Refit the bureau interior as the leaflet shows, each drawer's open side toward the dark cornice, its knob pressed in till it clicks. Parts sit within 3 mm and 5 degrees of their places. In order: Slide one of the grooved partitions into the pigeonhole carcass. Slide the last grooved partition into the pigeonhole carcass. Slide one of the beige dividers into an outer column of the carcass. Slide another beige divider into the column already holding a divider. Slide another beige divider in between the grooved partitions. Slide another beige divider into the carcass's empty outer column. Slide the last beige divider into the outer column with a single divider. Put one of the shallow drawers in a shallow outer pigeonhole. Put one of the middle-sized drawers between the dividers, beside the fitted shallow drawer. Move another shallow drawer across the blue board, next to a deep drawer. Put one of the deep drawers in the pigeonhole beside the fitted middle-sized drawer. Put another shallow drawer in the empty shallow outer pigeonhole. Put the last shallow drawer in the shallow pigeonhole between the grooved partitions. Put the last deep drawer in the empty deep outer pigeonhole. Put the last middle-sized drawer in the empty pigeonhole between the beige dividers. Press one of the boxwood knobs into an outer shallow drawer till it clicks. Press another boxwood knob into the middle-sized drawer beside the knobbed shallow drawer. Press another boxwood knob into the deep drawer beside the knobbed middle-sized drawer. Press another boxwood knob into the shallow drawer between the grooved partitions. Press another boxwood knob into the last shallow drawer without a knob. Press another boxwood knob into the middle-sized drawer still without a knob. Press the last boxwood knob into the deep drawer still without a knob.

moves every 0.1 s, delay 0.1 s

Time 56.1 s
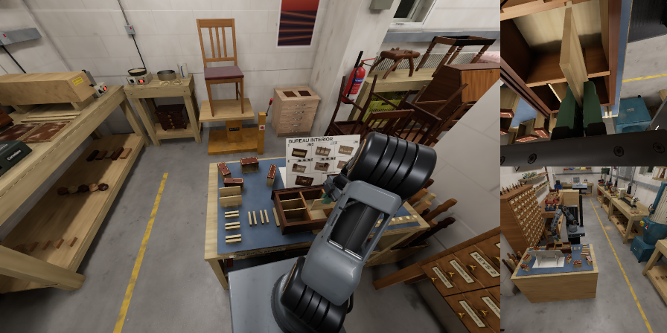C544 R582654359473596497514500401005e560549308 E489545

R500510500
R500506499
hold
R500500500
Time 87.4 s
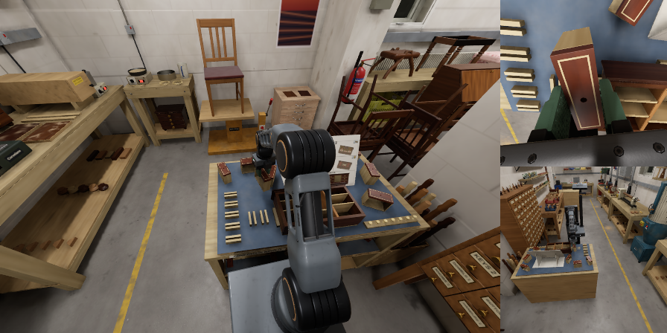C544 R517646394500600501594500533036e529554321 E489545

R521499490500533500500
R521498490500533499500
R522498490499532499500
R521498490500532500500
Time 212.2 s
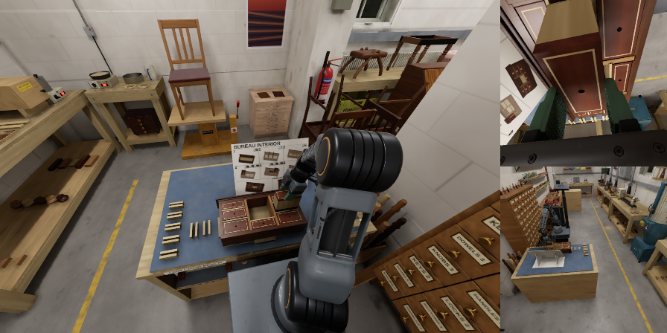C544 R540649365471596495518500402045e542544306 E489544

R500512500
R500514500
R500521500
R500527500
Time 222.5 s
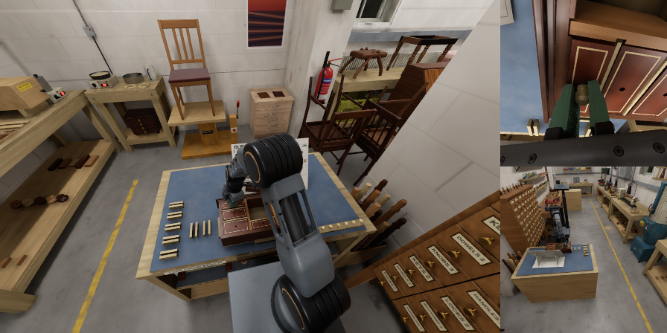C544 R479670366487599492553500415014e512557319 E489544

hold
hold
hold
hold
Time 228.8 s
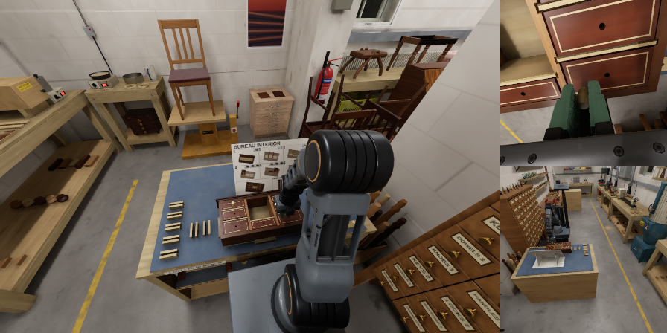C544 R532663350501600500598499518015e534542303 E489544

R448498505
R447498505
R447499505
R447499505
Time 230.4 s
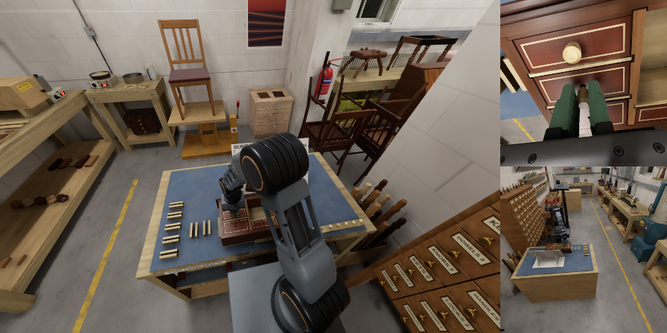C544 R482669354499600500598501518015e511551311 E489544

R500507500
R500507500
R500507500
hold
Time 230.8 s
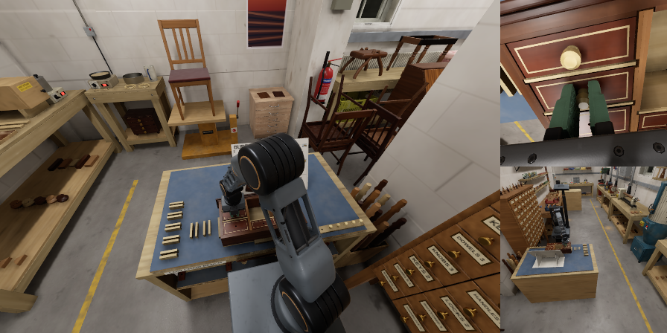C544 R482671355499600500598501518015e510552312 E489544

hold
R500500499
R500496499
R500495499
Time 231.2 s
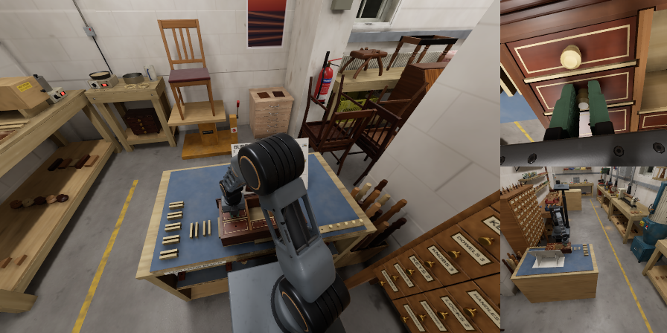C544 R482671354499600500598501518015e510552312 E489544

hold
hold
hold
hold
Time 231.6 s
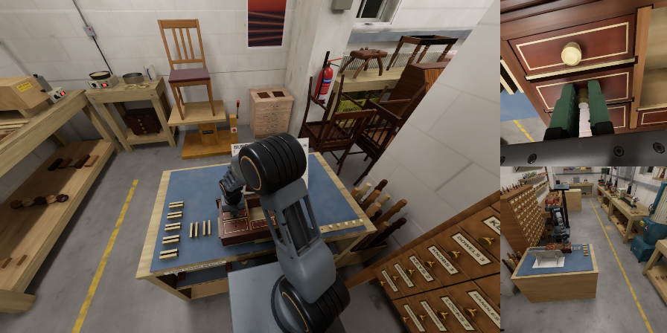C544 R482670354499600500598501518015e510552311 E489544

R500502501
R500504501500500500514
R500503500500500500512
hold
hold
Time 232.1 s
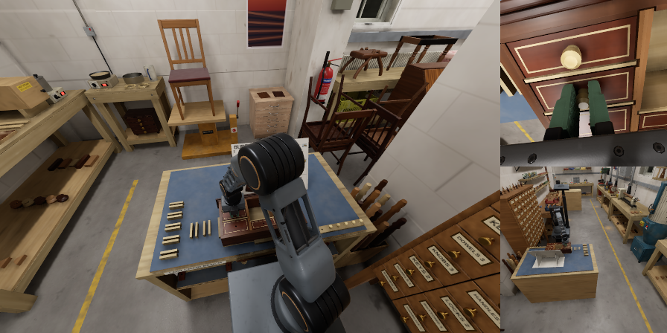C544 R482671354499600500598501518015e510552312 E489544

hold
hold
R501498500
R503486500
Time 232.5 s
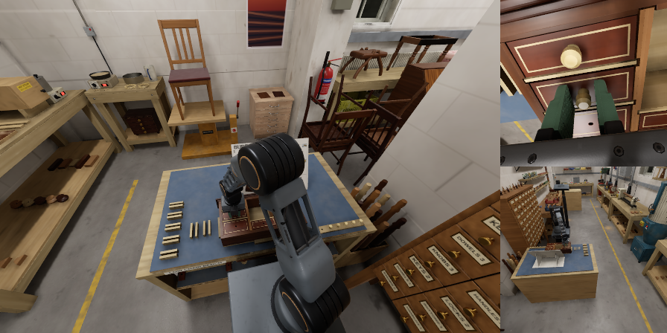C544 R482671354499600500598501518027e510552312 E489544

R509475499
R527477498
R544487497500500500503
R552496496
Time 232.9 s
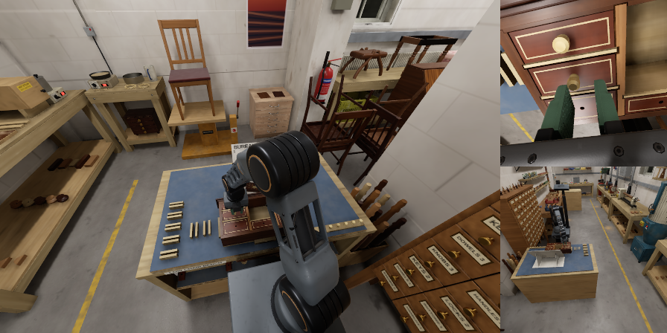C544 R488663354499600500598501518027e516547307 E489544

R554502495
R554504495
R554504496
R554505496
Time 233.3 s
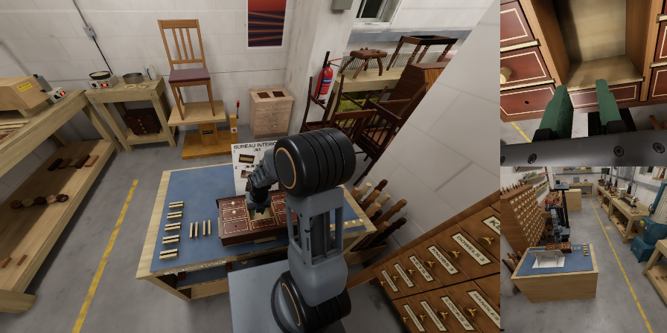C544 R514663352499600500598501518030e528543304 E489544

R554505496
R554504496
R554504496
R554505496
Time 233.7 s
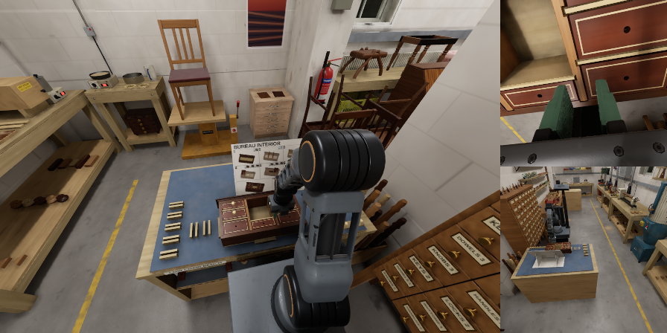C544 R535664350499600500598501518030e536543304 E489544

R554505496
R554504497
R554505497
R553506496
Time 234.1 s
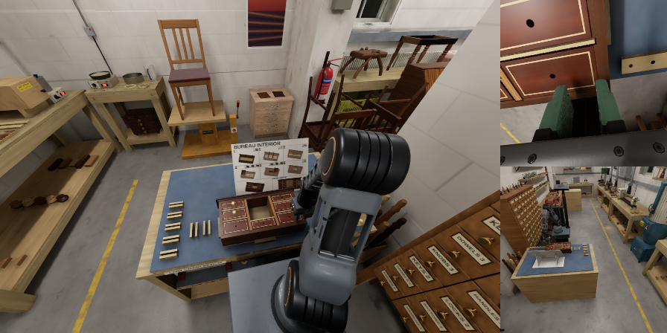C544 R558666348499600500598501518030e546544305 E489544

R552507497
R550510497
R548514497
R543520497
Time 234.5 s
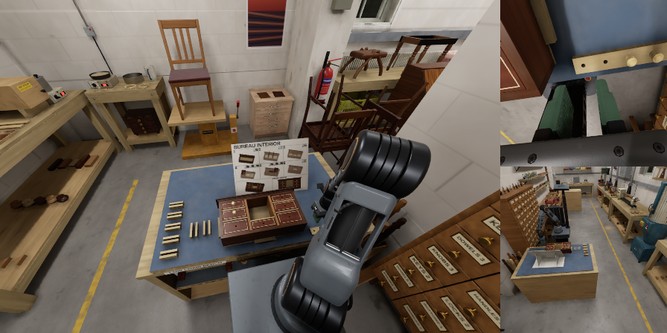C544 R583670346499600500598501518030e560549308 E489544

R537524498
R525527499
R514526499
R506516500
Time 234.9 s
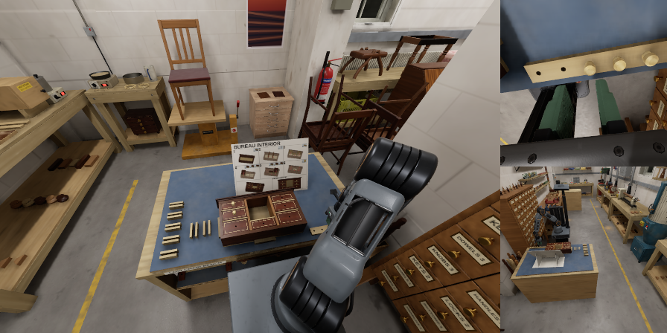C544 R596679345500600500598500518030e569556312 E489544

hold
R500500500
hold
R500502501
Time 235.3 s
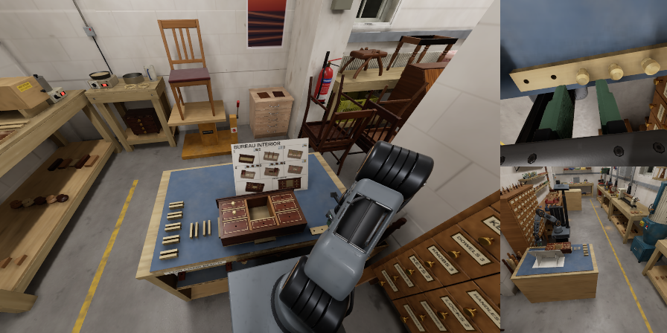C544 R598683345500600500598500518030e571558314 E489544

R500510503
R499517506
R499519505
R499515502
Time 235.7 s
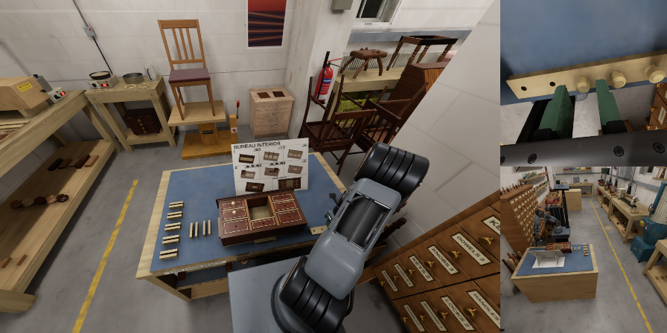C544 R597688347500600500598500518030e573563317 E489544

R500508500
hold
hold
R500500500500500500470
hold
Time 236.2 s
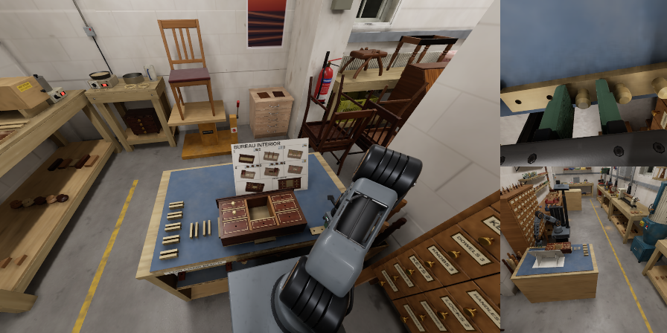C544 R597691347500600500598500518030e574564318 E489544

hold
hold
hold
hold
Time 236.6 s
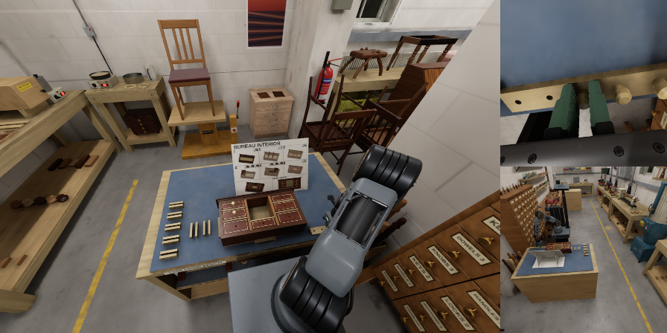C544 R597691347500600500598500518015e574564318 E489544

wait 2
R499485500
R496469500
R487459499
R477457498
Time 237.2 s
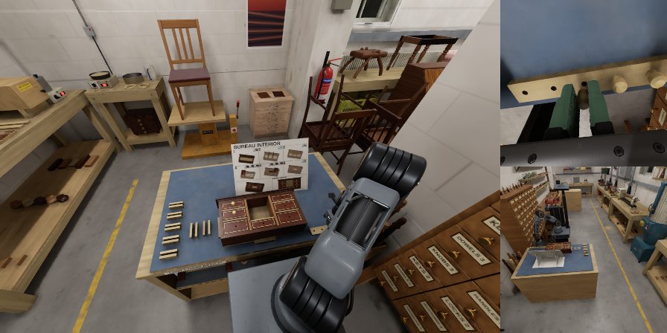C544 R596682347500600500598500518015e568556313 E489544

R466463498
R457471497
R451480496
R448487496
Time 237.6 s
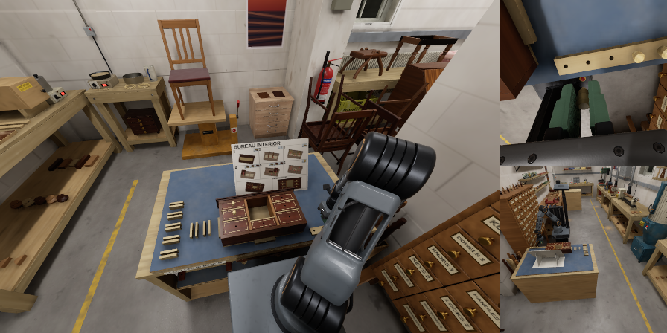C544 R583669346501600500598499518015e557548306 E489544

R447493496
R446496497
R446497497
R446498496
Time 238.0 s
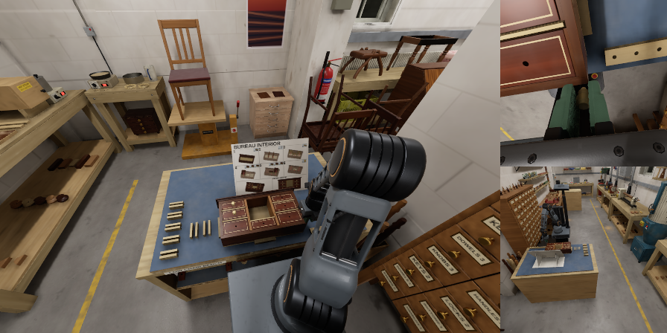C544 R560664345501600500598499518015e545542301 E489544

R446498496
R446498497
R446498497
R446498497
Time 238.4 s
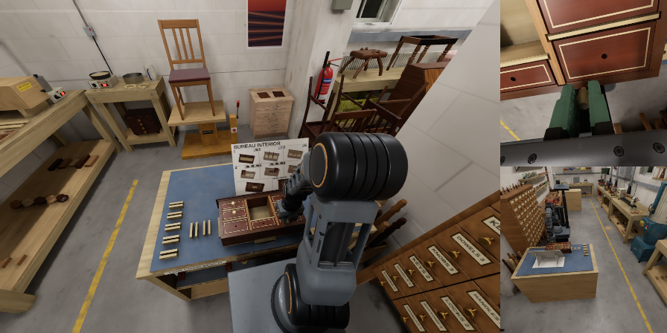C544 R536663343501600500598499518015e536541298 E489544

R446498497
R446499497
R446499497
R447499497
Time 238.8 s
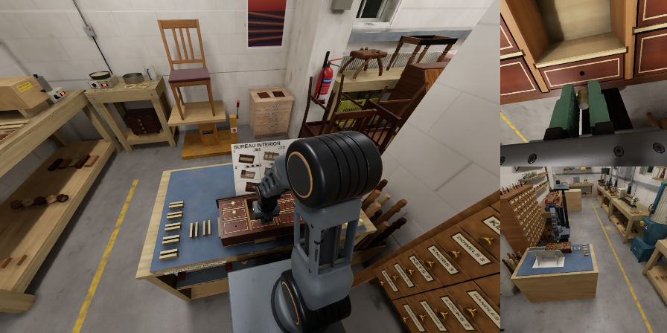C544 R513662342500600500598500518015e527541297 E489544

R449502497
R453506498
R465512498
R477516499
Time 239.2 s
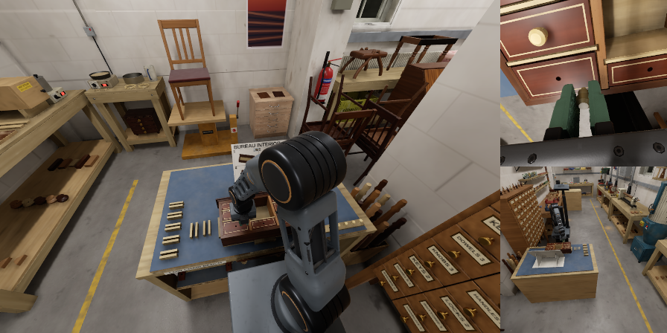C544 R491663340500600500598500518015e518543299 E489544

R488511500
R496504500
R500500500500500500500
hold
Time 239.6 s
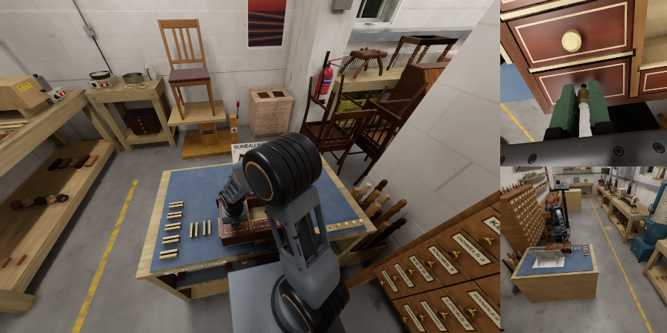C544 R485667340499600500598501518015e513546302 E489544

R500501500
R500504500
R500507499
R500508499
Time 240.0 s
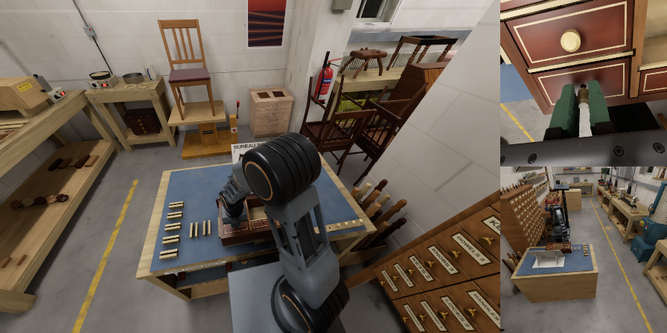C544 R485668340500600500598500518015e513546303 E489544

R500507500
R500507500
R500506500
R500505500
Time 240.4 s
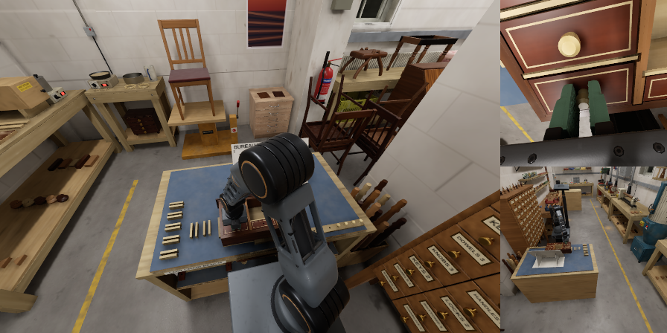C544 R485671340500600500598500518015e511548305 E489544

hold
R500500500
R500496500
R500495500
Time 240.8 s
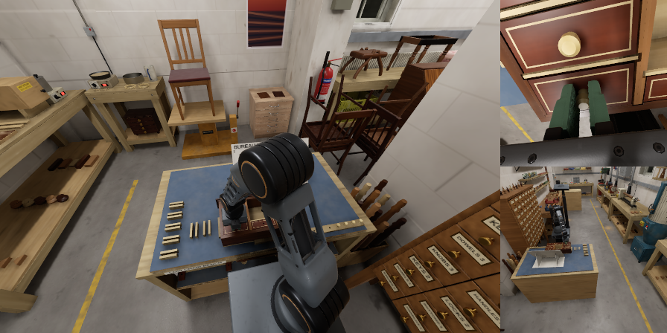C544 R485671339500600500598500518015e511548305 E489544

hold
hold
hold
R501502501
R500504501500500500515
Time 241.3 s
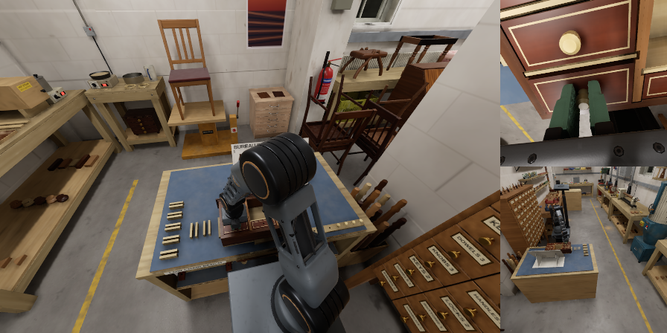C544 R485670340500600500598500518015e512547304 E489544

R500503500500500500512
hold
hold
hold
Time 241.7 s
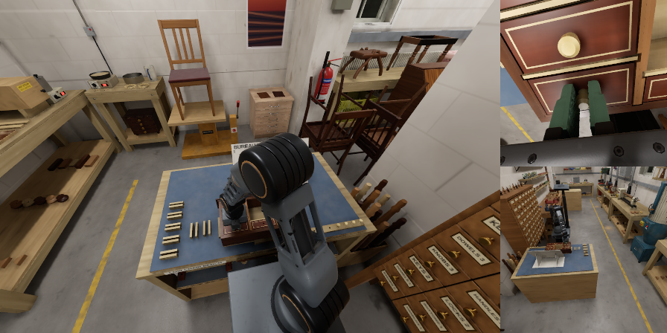C544 R485671340500600500598500518015e511548305 E489544

hold
R500498500
R503486500
R509475501
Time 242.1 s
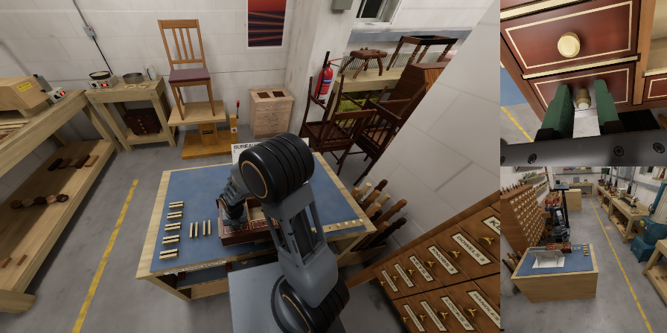C544 R485671340500600500598500518027e511548305 E489544

R525477502
R542487502500500500503
R550496503
R552501503
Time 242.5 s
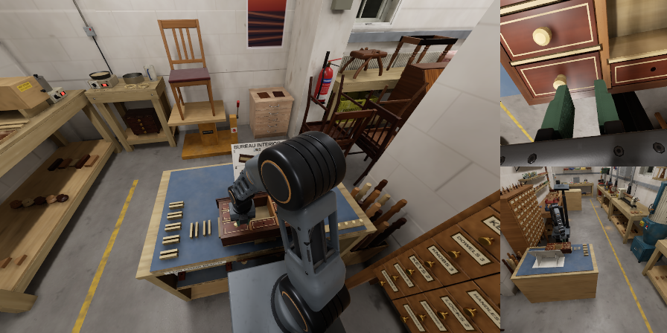C544 R495662340499600500598501518027e520542298 E489544

R552504503
R552504503
R553504502
R553504503
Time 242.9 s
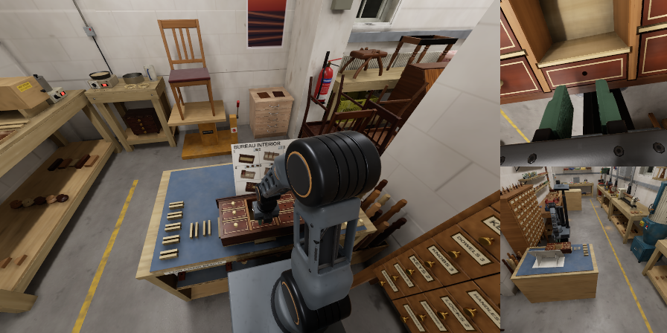C544 R518663342499600500598501518030e529541298 E489544

R552504504
R552505503
R553505503
R553504503
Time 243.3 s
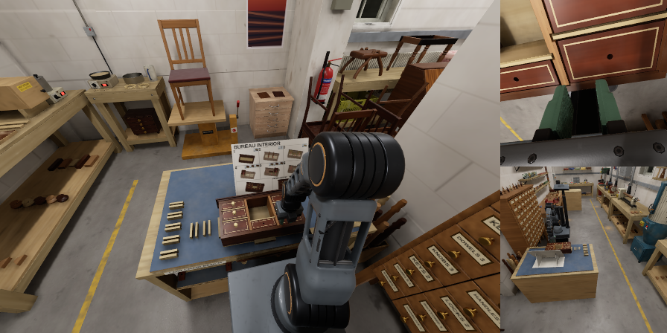C544 R541664343499600500598501518030e538541300 E489544

R553504503
R553504504
R552505504
R552505504
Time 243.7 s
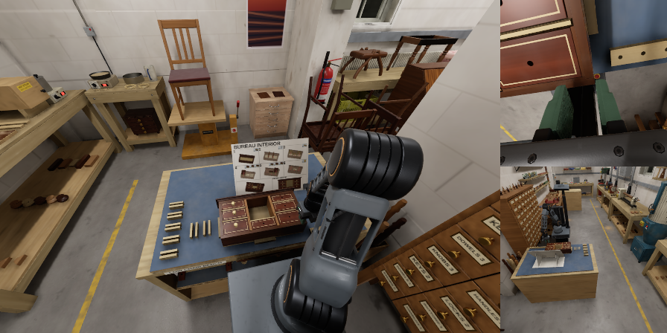C544 R567666345499600500598501518030e551544304 E489544

R552506503
R551508503
R549511504
R546514504
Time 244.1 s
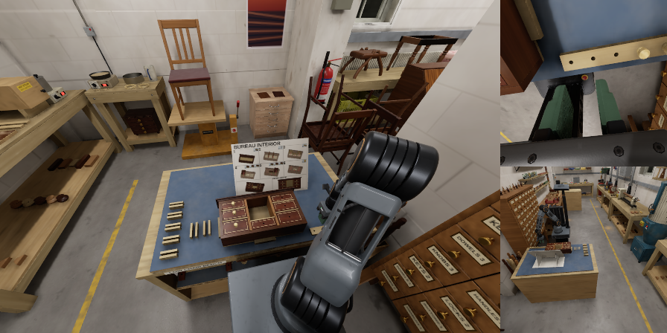C544 R586669346500600500598500518030e559548306 E489544

R542519503
R536524502
R524526502
R513525501
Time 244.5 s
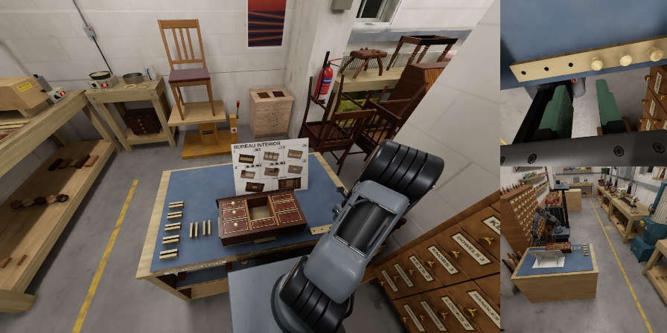C544 R605678347500600500598500518030e573559312 E489544

R505515500
R502505500
hold
hold
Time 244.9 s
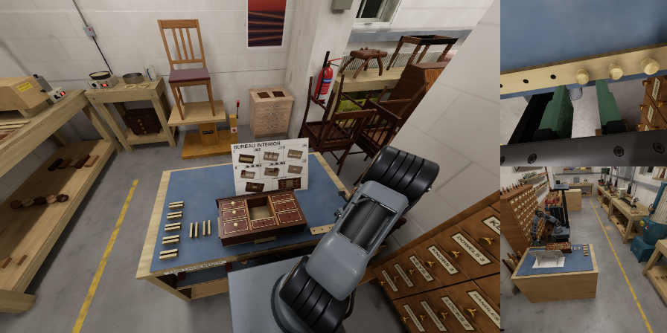C544 R608683347500600500598500518030e576561314 E489544

R499510504
R498518507
R499519505
R499515502
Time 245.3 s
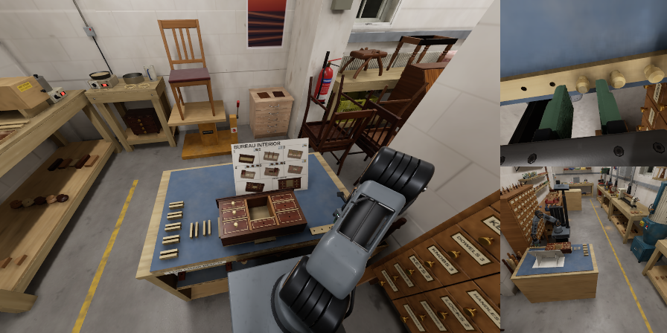C544 R607687348500600500598500518030e577564316 E489544

R500509500
R500503500
hold
R500499500500500500470
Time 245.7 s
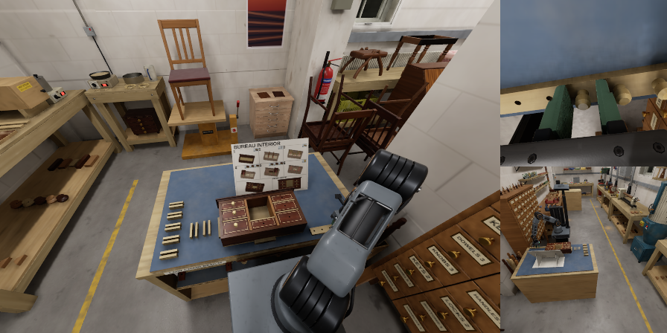C544 R607691349500600500598500518030e578567318 E489544

hold
R500500500
hold
hold
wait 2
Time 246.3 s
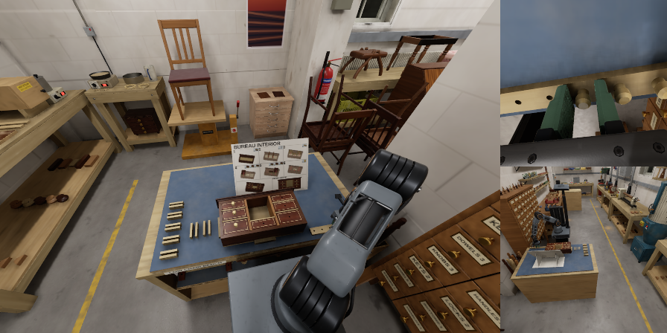C544 R607691349500600500598500518018e578567318 E489544

hold
hold
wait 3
R499484500
R496468500
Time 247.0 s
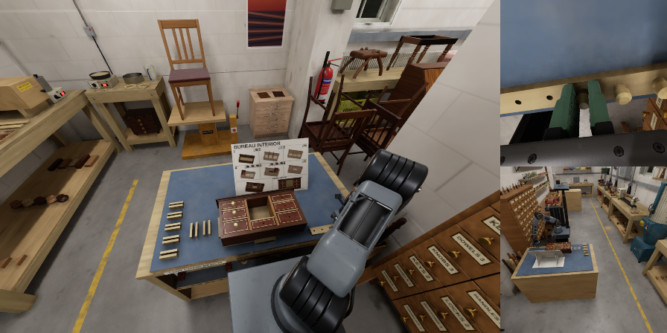C544 R607691349500600500598500518015e578567318 E489544

R486458499
R475457498
R464462498
R455471497
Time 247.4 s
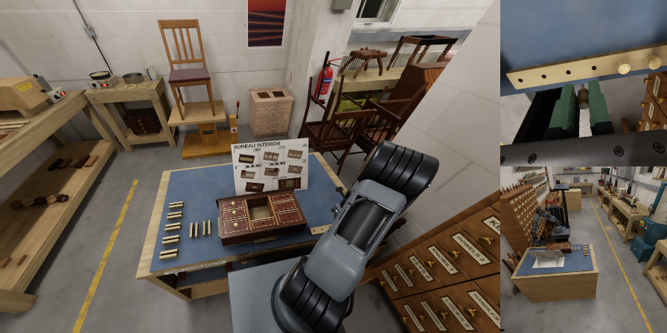C544 R601675349501600500598499518015e569555311 E489544

R450480497
R447487497
R445492496
R445496496
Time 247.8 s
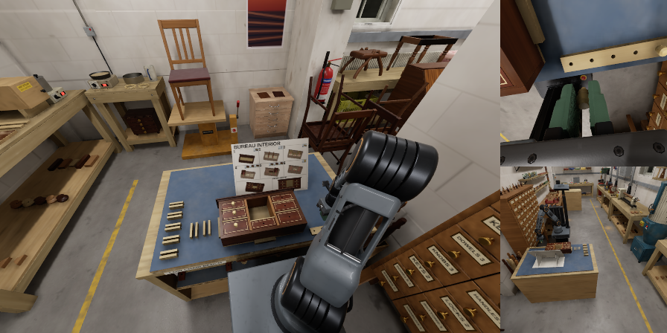C544 R580665348501600500598499518015e555546304 E489544

R445497496
R444497497
R444498497
R445498496
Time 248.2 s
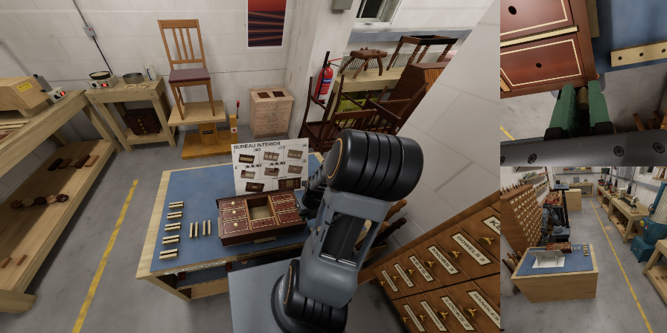C544 R556663346501600500598499518015e544542301 E489544

R445498496
R445498497
R448501497
R453505497
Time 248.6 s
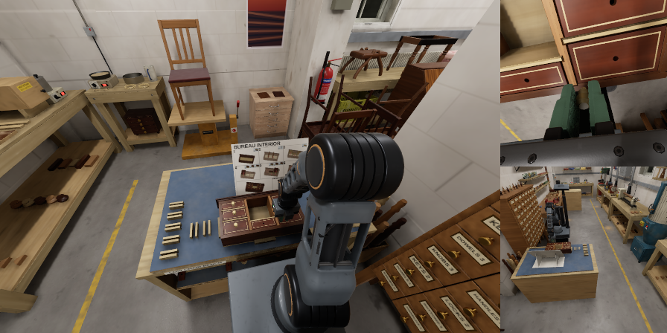C544 R532662345501600500598499518015e534541298 E489544

R464512498
R476516499
R488511500
R496504500
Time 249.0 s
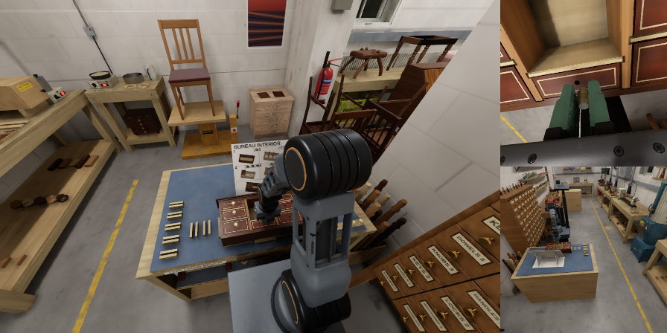C544 R517666343500600500598500518015e528543302 E489544

hold
hold
R500504500
R499507499
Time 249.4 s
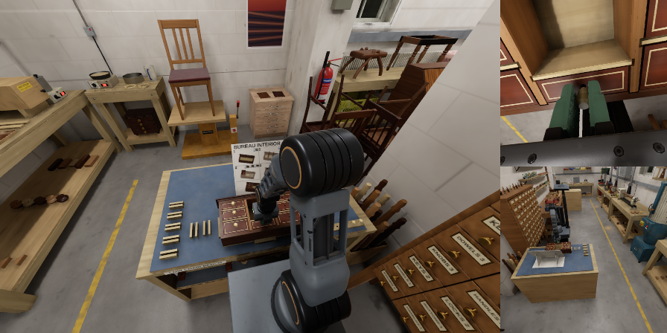C544 R515668343500600500598500518015e527543304 E489544

R499508499
R500507499
R500507500
R500506501
